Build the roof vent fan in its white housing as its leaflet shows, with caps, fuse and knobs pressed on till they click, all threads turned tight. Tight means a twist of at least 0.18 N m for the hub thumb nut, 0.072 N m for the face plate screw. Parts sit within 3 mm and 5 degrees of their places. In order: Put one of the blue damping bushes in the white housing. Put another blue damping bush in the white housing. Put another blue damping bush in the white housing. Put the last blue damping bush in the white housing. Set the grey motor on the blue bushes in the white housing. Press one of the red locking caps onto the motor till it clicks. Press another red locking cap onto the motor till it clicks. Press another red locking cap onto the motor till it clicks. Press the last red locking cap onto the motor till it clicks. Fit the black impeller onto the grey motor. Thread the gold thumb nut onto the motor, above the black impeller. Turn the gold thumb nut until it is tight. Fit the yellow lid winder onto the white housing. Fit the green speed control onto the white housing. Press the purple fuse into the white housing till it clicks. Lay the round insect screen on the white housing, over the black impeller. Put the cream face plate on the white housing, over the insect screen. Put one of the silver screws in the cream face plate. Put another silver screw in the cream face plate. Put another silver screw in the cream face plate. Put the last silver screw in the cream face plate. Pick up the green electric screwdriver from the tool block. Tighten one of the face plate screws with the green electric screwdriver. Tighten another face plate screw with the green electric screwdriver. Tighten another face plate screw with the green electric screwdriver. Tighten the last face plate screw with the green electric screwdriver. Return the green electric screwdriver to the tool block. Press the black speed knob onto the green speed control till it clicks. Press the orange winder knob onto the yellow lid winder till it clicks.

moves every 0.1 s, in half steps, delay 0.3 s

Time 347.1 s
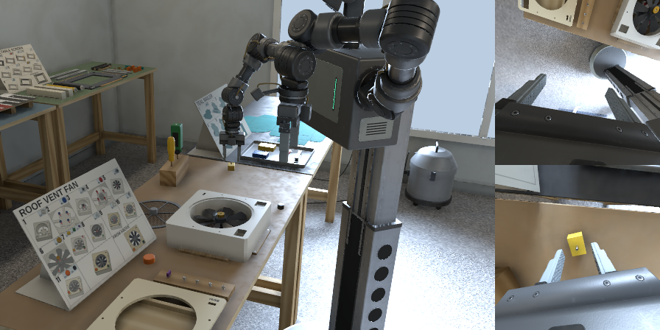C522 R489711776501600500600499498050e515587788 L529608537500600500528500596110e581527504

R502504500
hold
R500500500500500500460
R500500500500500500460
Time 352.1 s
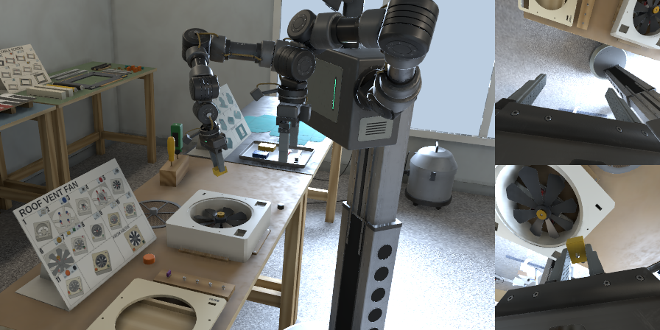C522 R482667649518598509440504580029e458569694 L529608537500600500528500596110e580527504

R535472401487452513500
R539478413488458509500
R535482430490464506500e529480439
R528488449493472504500e523482454
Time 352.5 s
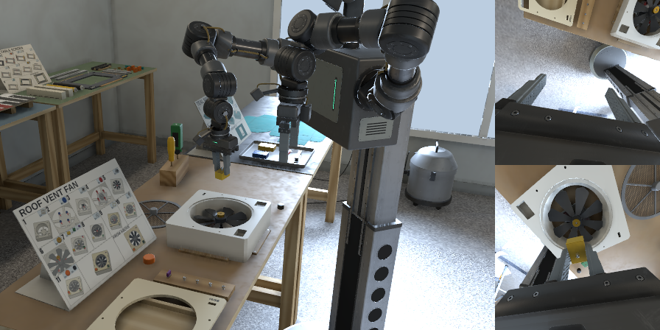C522 R487661626504600506414501551029e464561672 L529608537500600500528500596110e580527504

R519492470493484503500e514488475
R509496488496494501500
hold
hold
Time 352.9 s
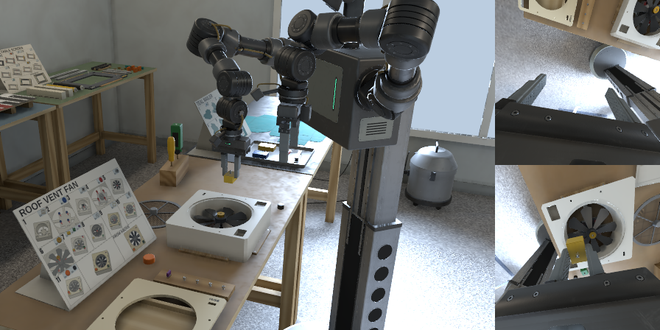C522 R493658615500600501406500533029e469558662 L529608537500600500528500596110e580527504

hold
R500500500
R500494500
R500478500
